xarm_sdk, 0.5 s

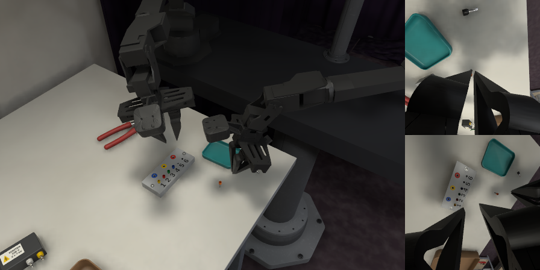R 501 -154 940, -7 21 -97, -64 74 21, 23. L 437 -23 858, 23 -20 -95, 67 74 1, 4. Camera 846 181 1433, -57 -41 -71, -58 82 -1
right.set_servo_cartesian([500.8, -153.7, 939.8, 167.8, 4.8, -140.2])
right.set_gripper_position(302)
left.set_servo_cartesian([437.1, -23.3, 857.7, 179.5, 17.9, 137.7])
left.set_gripper_position(52)

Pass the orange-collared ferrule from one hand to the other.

left.set_servo_cartesian([450.3, -28.3, 848.3, 178.7, 19.6, 127.1])
